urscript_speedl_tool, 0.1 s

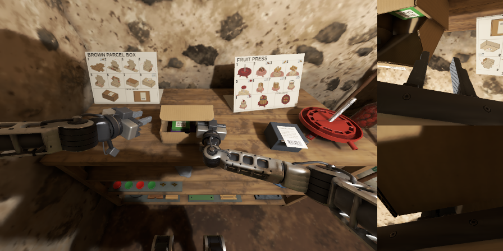R 95 364 432, 8 -2 100, -99 -7 8, 2. L -167 308 354, 37 45 82, -85 -19 49, 34. Base. Head 0 45. Camera 1281, 0 71 71, 100 0 0

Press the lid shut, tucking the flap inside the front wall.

speedl(in_tool([0.000, 0.000, 0.000, 0.00, 0.00, 0.00]), a=5) # right
rq_move(255) # right
speedl(in_tool([-0.096, 0.004, -0.019, 0.42, 0.40, 0.32]), a=5) # left
rq_move(176) # left
set_base([0.000, 0.000, 0.00])
set_head([0.00, 0.00])
